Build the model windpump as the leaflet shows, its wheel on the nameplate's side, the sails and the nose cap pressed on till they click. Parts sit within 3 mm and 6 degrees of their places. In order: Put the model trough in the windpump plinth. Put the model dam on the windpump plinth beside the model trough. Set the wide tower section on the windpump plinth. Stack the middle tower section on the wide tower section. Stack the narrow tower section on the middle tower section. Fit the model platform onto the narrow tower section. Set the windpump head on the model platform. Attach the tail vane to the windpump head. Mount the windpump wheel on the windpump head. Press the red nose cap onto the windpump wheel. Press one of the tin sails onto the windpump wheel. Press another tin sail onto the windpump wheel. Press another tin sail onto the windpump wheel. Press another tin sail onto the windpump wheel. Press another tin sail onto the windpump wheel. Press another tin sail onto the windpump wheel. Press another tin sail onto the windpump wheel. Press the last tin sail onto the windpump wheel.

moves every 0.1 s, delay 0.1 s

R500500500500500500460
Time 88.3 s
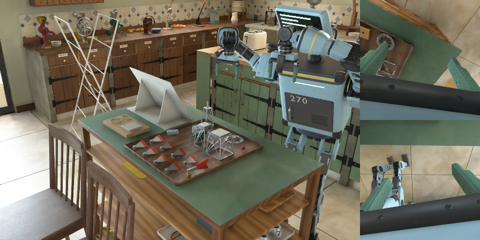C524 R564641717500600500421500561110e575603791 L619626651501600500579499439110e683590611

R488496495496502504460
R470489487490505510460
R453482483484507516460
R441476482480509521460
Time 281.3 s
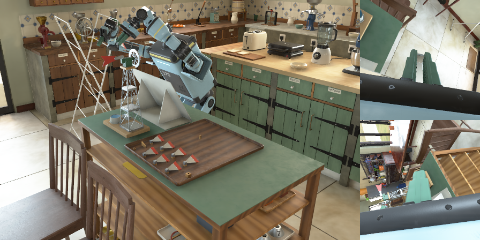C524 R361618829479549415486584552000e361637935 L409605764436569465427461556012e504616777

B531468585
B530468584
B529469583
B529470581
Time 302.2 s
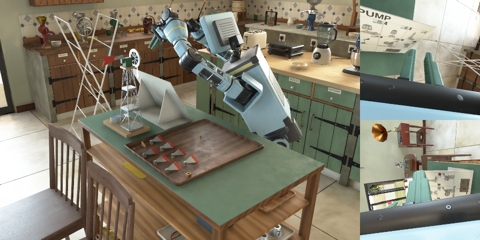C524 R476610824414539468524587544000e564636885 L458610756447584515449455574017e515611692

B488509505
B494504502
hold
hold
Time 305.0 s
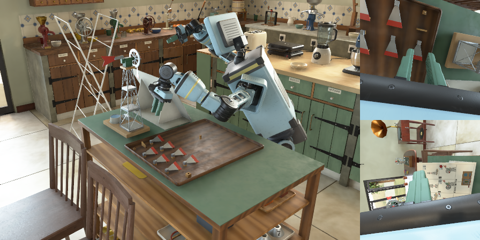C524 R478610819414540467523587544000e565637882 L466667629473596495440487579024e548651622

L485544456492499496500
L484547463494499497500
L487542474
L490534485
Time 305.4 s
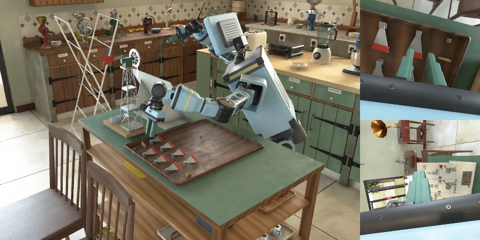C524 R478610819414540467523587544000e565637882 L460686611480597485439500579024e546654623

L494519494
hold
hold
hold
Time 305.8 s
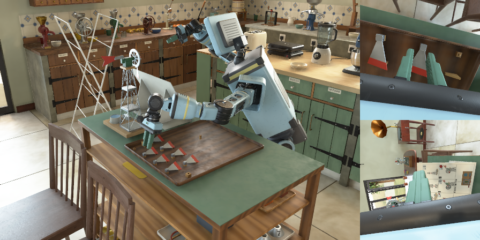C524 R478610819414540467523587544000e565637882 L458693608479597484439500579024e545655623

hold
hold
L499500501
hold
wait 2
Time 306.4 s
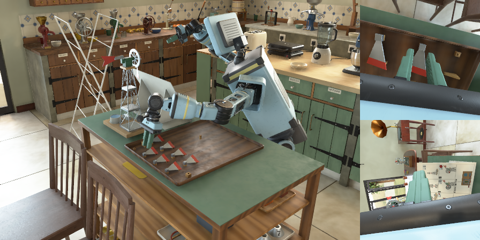C524 R478610819414540467523587544000e565637882 L458693608479597484438500579024e545655624

L494511499500501500504
L489521498499502499500
L490524497
L494520497
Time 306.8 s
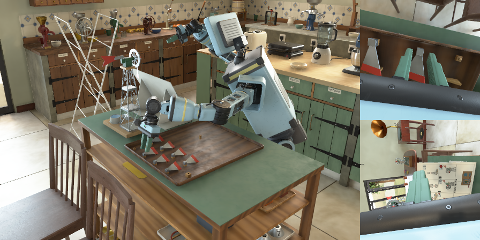C524 R478610819414540467523587544000e565637882 L454700608480597484440501580028e542657625

L498512498
hold
hold
L500500500500500500472
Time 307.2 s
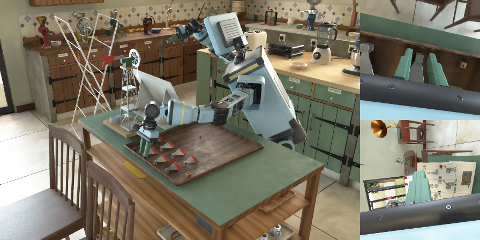C524 R478610819414540467523587544000e565637882 L454703607480597484440501580028e542657626

hold
hold
hold
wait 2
L500491500
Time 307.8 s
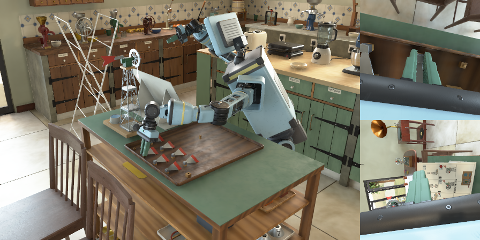C524 R478610819414540467523587544000e565637882 L454703607480597484440501580012e542657626

L500481500
L501468502501500501500
L503459505502501501500
L508451515505503503500
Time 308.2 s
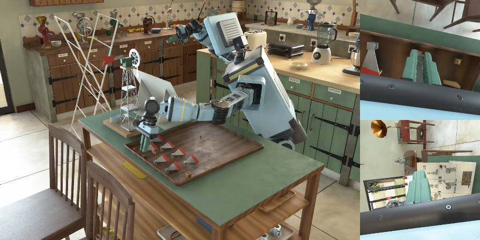C524 R478610819414540467523587544000e565637882 L454693608479597485440499580012e541654626

L512446526508504504500
L516446534509505505500
L517449539509505505500e511489495
L517451542509505505500
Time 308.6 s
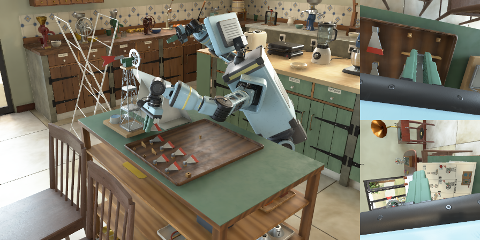C524 R478610819414540467523587544000e565637882 L459673617473596495445489583012e544651624

L516453545509505506500
L515455548509505506500
L514456550508504506500
L512457552508504506500
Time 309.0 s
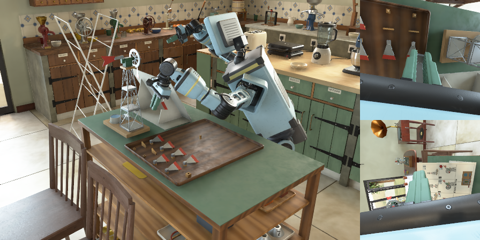C524 R478610819414540467523587544000e565636882 L466650638463592511453472584012e546647624

L511459553508504506500
L509460555508505507500
L507461555508505508500e490484510
L505462556507504508500
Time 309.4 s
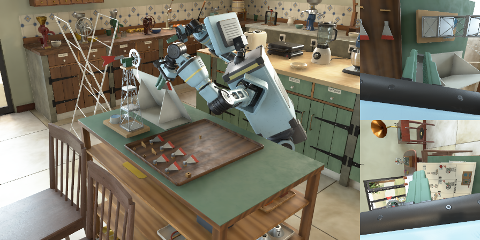C524 R478610819414540467523587544000e565636882 L470635659456587521461460583012e543643626

L503462557507504508500
L499464558507504509500
L496465557507504509500
L494465558506504510500
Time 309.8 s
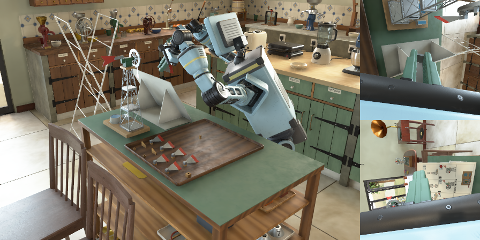C524 R478610819414540467523587544000e565637882 L471617686446577534473446580012e534634636

L492466558505504511500
L489468559505503511500
L485468558505503511500e484481531
L481468557505504512500
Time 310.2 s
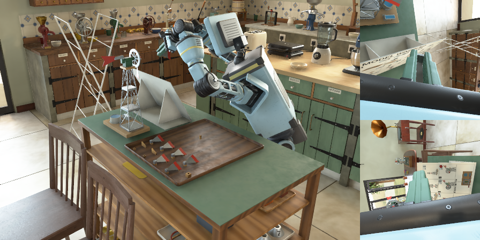C524 R478610819414540467523587544000e565637882 L467602711438566542486437576012e526626649

L478469556504504513500
L475470555504504513500
L471469554503504514500
L467469551503503515500
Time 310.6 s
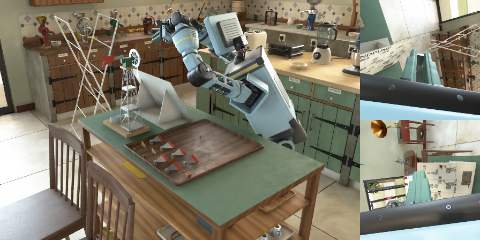C524 R478610819414540467523587544000e565637882 L457589736430551550502432573012e520619666

L465470546502503515500
L469475536501503513500
L475482525501502511500
L485490512
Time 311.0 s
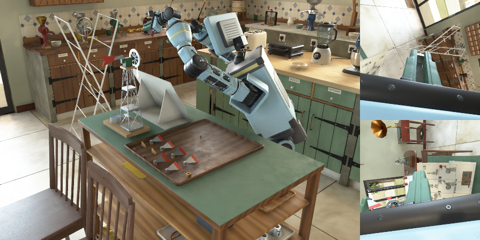C524 R478610819414540467523587544000e565636882 L444578754424536555519432571012e517614683

hold
L499499499500500501500
hold
B501499500
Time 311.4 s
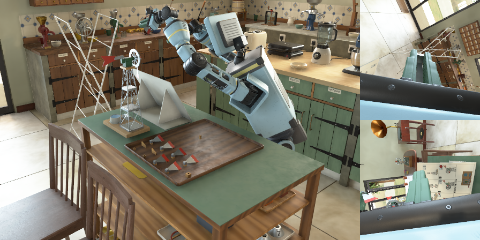C524 R478610819414540467523587544000e565637882 L442576756423533555522433571012e517614684

B503497499
B508494497
B514490495
B520485493
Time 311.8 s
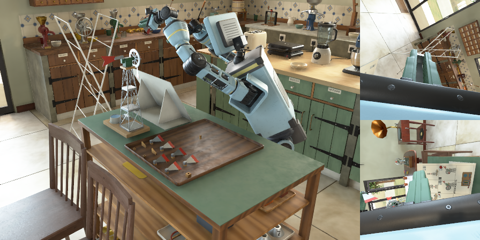C524 R477610821414539468523587544000e564636885 L440576759423533555522433570012e514614688

B525481491
B529477489
B534473488
B538470486
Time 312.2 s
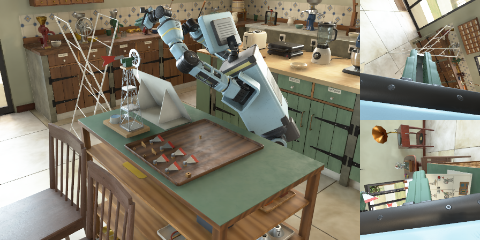C524 R470610837413540470525587543000e558637899 L431576775425533558524433570012e502614704

B541467485
B544465484
B547463483
B548462482
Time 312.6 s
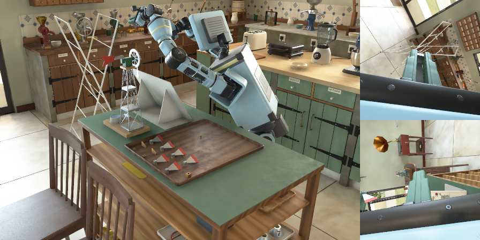C524 R460610862412540474527587542000e551637921 L418576802428533561527433569012e485614728

B549462482
B550461482
B549461483
B548462483
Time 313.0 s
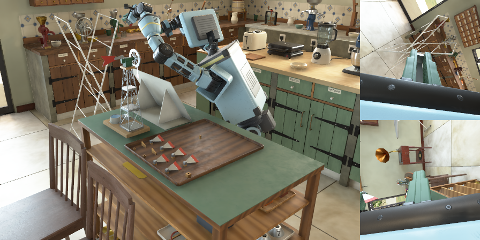C524 R449610892411540479529587540000e543637945 L404576834431533565531433567012e467614757

B546464483
B544465484
B541467485
B537470486
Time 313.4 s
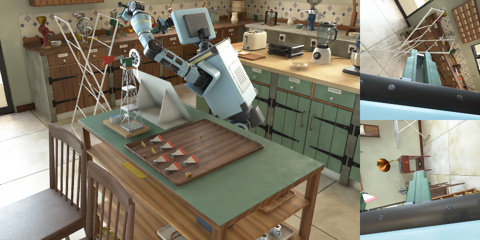C524 R440610920410540483531587539000e537637968 L393576864434533568534433566012e453614783

B533474488
B529478490
B524482491
B519485493
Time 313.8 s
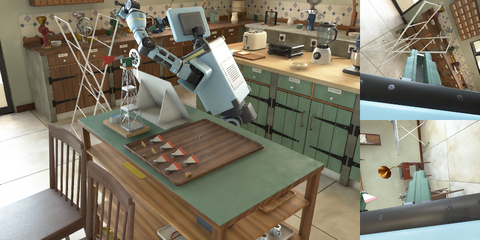C524 R435610940409540486532587538000e534637983 L386576886437533570537433564012e444614801

B514489495
B508494497
B503498500
B501499504
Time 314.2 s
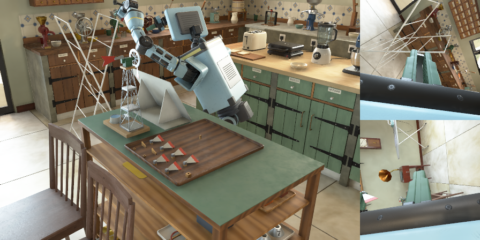C524 R434611948409540487533587537000e533637988 L383576895438533571537433564012e441614807

B502497509
B505494515
B507491520
B509489525
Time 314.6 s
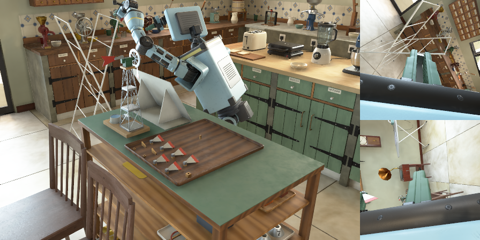C524 R431610945409540485531587538000e527637990 L382576890435533569535433565012e442614805

B511487531
B513486536
B515484541
B516482546
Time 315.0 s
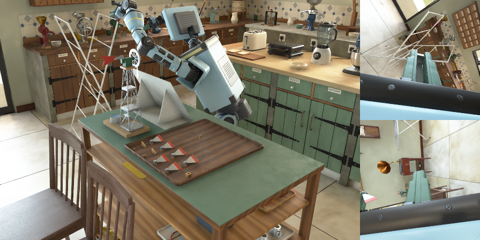C524 R420610940411540476528587541000e510637994 L377576880429533563529433568012e445614801

B517480550
B519478554
L500500500 B521477559
B523475563
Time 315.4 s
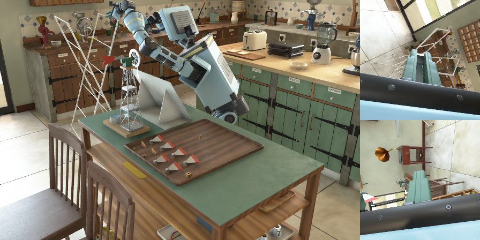C524 R404610929416540462521587545000e484636996 L371576864420533551518433572012e451614795

B524474566
B525473570
B526472574
B527471576
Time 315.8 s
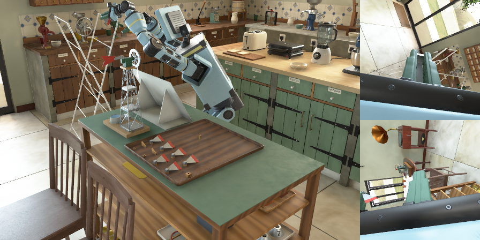C524 R387610911426540446511587548000e450637993 L367576841412533534503433574012e460614790

B528470579
B529469580
B530468582
B531467585
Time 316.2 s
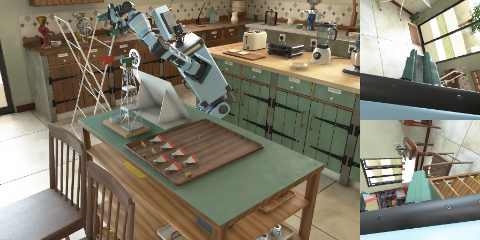C524 R371610886440540430500587550000e413636980 L369576813406533512486433573012e471614785

B532467586
B532467587
B531467587
B531467588
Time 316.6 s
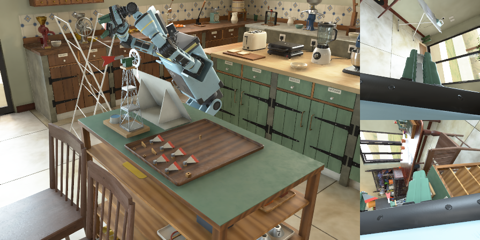C524 R361610855460540417487587548000e377636957 L377576784406533487468433566012e484614784

B532467586
B532467586
B531467586
B531467585
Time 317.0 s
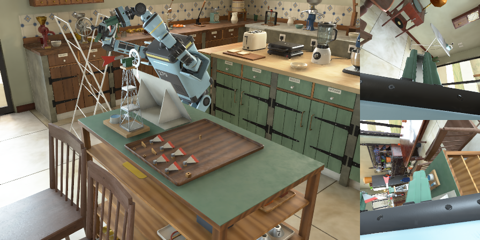C524 R359610823483540410475587543000e349636926 L394576759413533464451433556012e496614786

B530468584
B529469581
B528470579
B528471576
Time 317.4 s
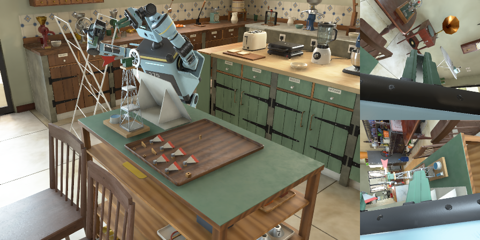C524 R366610793506540408465587535000e331636891 L415576739424533443439433542012e507614790

B527471574
B525472571
B524474567
B523475564
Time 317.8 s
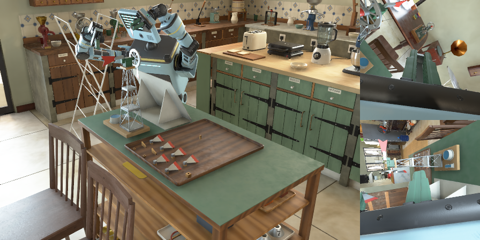C524 R377610769526540412459587527000e322637857 L437576727439533428431433528012e516614797

B521477560
B519478556
B518480551
B516481547
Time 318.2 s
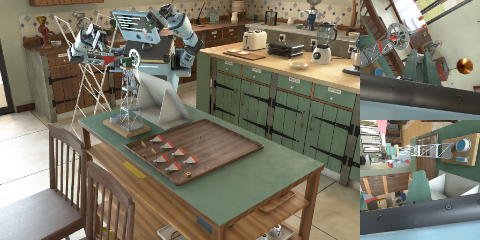C524 R390610751541540418454587519000e320636829 L457576720452533419428433515012e522614803

B515483542
B513485537
B511488532
B509490527
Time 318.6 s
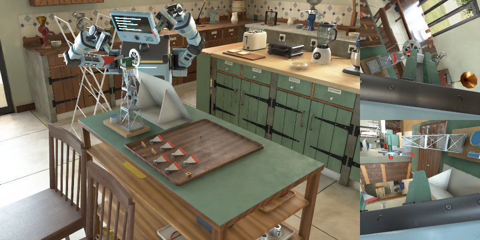C524 R400610741549540423453587514000e321636814 L469576718461533414426433507012e524614806

B507491521
B505493516
B504496511
hold
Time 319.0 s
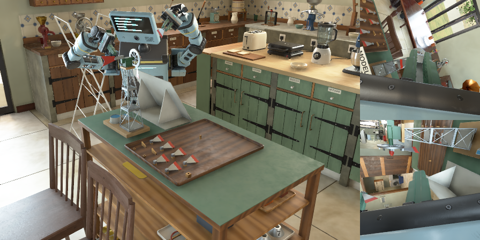C524 R407610736555540426452587511000e323637802 L477576717468533411426433502012e526614810

hold
hold
hold
hold
